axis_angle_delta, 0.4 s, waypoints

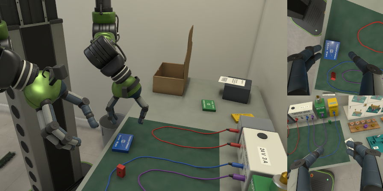R 463 -238 212, 68 18 -71, 26 -97 1, 56, tips 0 -37 145, 12 36 147, -12 36 147. L 379 8 85, 0 2 -100, 86 52 1, 69, tips 0 43 146, 12 -43 147, -12 -42 147. Base. Camera 800 -490 504, -52 72 -45, 81 59 2

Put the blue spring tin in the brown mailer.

right position: 0.0 0.0 0.0; rotation: 0.14 -0.90 0.42 0.1; gripper: 5.7; thumb: 0.0 0.0 0.0; index: 0.0 0.1 0.0; middle: 0.0 0.1 0.0
left position: 0.4 -2.9 -2.8; rotation: -0.23 0.06 -0.97 4.6; gripper: 6.9; thumb: 0.0 0.0 0.0; index: 0.0 0.0 0.0; middle: 0.0 0.0 0.0
base: 0.0 0.0 0.0
